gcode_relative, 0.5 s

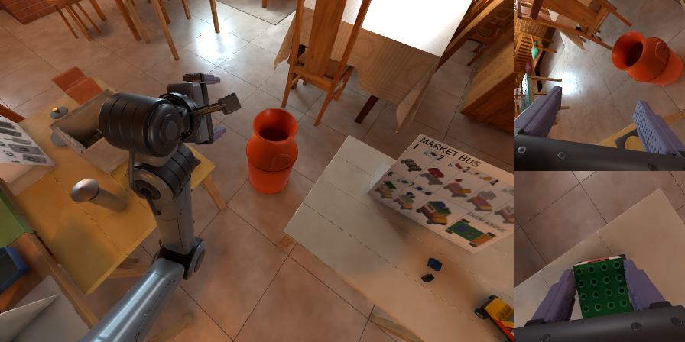R -20 -817 106, -30 -15 -94, -44 90 0, 63. L 540 74 481, 74 -27 -61, -64 -2 -77, 94. Base. Camera 222 -3 799, 44 -2 -90, -5 -100 0

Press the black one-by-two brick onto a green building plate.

T1 G91 G1 X0.0 Y0.3 Z-0.3 A0.0 B0.0 C0.0 S73.9
